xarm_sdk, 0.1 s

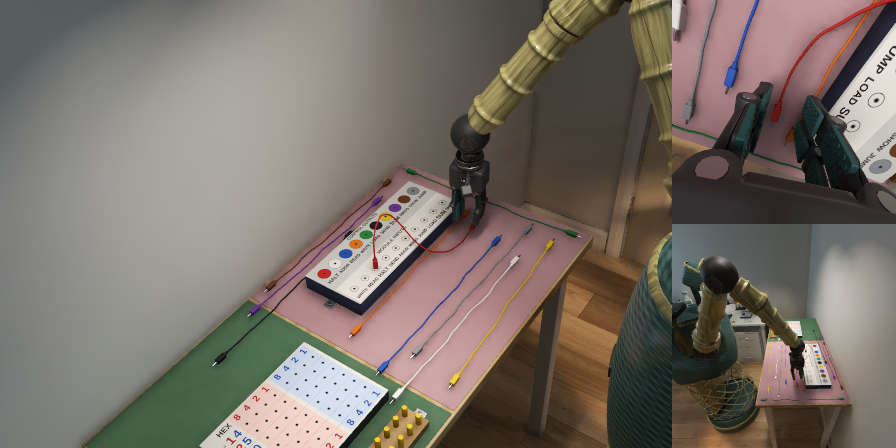R 590 -404 70, 0 -4 -100, 100 -7 1, 36. Base. Camera 189 974 1270, 37 -67 -65, -90 -42 -9
arm.set_servo_cartesian([590.0, -403.7, 69.5, 179.7, 2.0, 85.9])
arm.set_gripper_position(273)
base.move(0.0, 0.0, 0.0)

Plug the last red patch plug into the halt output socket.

arm.set_servo_cartesian([592.1, -409.1, 47.2, 179.6, 3.0, 81.4])
